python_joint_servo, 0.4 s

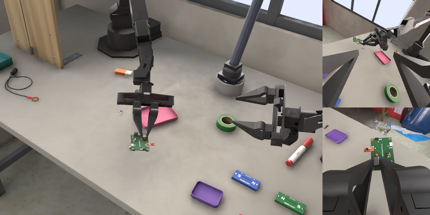R joints 56 27 98 100 -10 82, 424 -1 68, 59 54 -60, 72 -69 8, 11. L joints 38 -15 154 140 44 45, 284 178 169, 41 -89 -19, -83 -45 33, 66. Camera 884 423 669, -60 -49 -63, -66 75 6
right.servo_j([0.971, 0.479, 1.718, 1.739, -0.182, 1.430])
right.gripper.move(0.011)
left.servo_j([0.669, -0.258, 2.681, 2.451, 0.767, 0.781])
left.gripper.move(0.066)

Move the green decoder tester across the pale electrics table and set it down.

right.servo_j([1.166, 0.601, 1.448, 2.179, -0.728, 1.462])
right.gripper.move(0.007)
